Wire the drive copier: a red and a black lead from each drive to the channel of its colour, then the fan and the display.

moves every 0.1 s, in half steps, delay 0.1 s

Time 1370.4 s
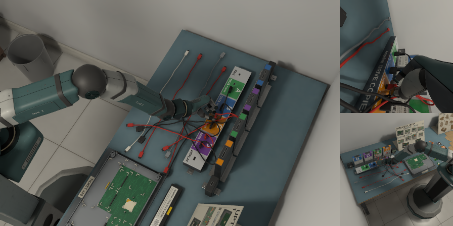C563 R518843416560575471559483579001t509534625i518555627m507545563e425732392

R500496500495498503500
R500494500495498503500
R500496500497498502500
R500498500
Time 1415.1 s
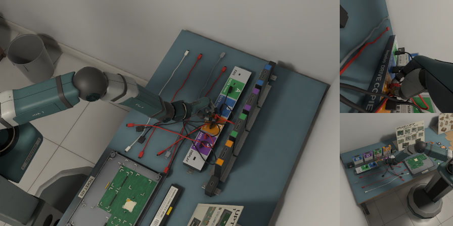C563 R518845415559576474562479576000t508537624i516559627m506545563e425734392

Rt507494500i500503498m500499510
R500498500498500501500t506494500i499505499m500499506
R500496500495498503500t505495500m500500503
R503490501493496504500m500500502
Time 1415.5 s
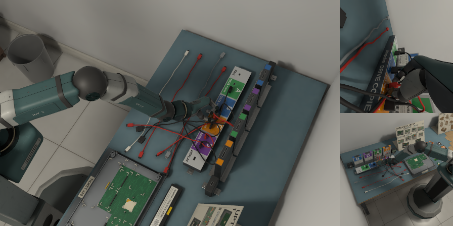C563 R518844416558576473561481577006t514532624i515563625m506544571e425733392

R503488501491496505500t503496501i500501500m500500502
R502486499491496505500
R502486499491494505500m500500502
R502488499491494505500t499499500m500500502
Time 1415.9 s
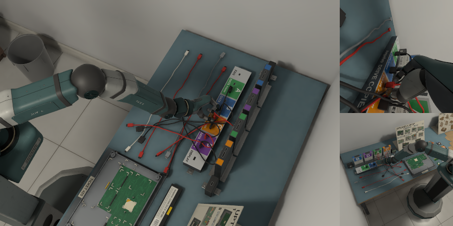C563 R518841416557577470559488580010t518529625i515564625m506544573e424730392

R503486501490494503500
R503486501491494505500t498500500i500499500
Rt498500500
Rt498501500
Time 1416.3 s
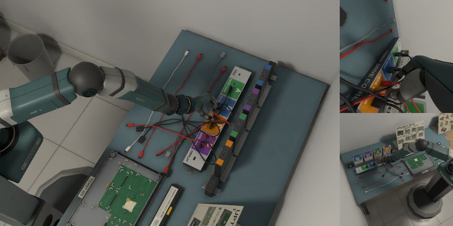C563 R518839416555577467557494582010t516529624i515563625m506544574e424728392

R500500500500500500500t499502500
hold
hold
hold
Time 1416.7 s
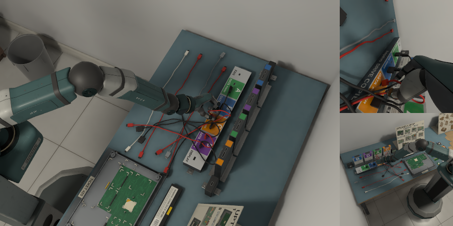C563 R518839416555577467557494582008t515530624i515563625m506544574e424728392

hold
hold
R495492503t500498500i500502500
R488484507500498500500
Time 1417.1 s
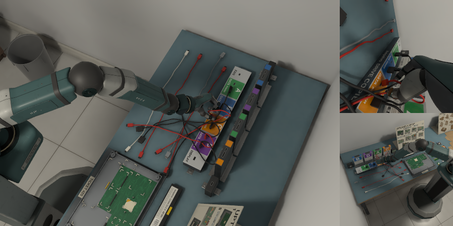C563 R518839416555577467557494582008t515530624i515563625m506544574e424727392

R485478509
R483474510500498500500
R479470512500496500500
R478470514
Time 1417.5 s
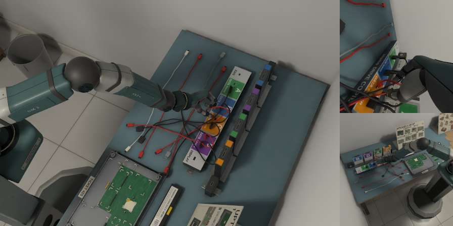C563 R514833418556577468555494583010t515529624i516565625m506544574e422721393

R478474511500498500500
R484478508500498500500
R490488503
hold
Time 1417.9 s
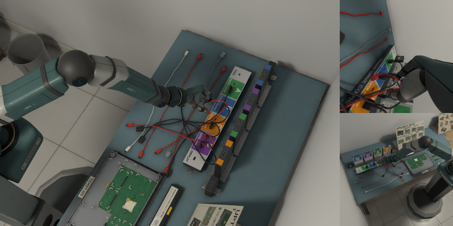C563 R511828420557576469554494584010t515529624i516565625m506544574e420716394

hold
hold
hold
hold
